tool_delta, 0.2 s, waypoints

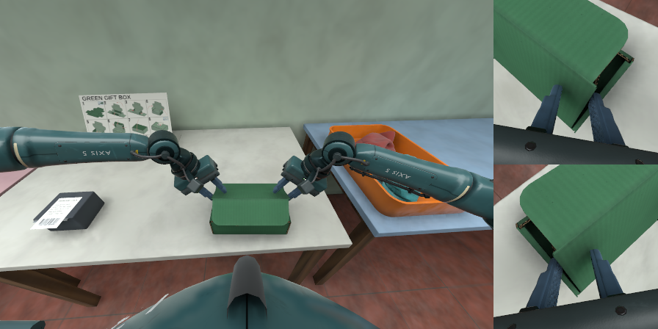R 111 398 322, -43 89 13, -84 -45 29, 36. L -91 397 323, 44 89 10, -85 45 -27, 35. Base. Head 0 41. Camera 543, 0 66 75, 100 0 0

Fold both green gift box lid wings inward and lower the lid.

R511485523493494487499 L511515524508494513499 B500500500
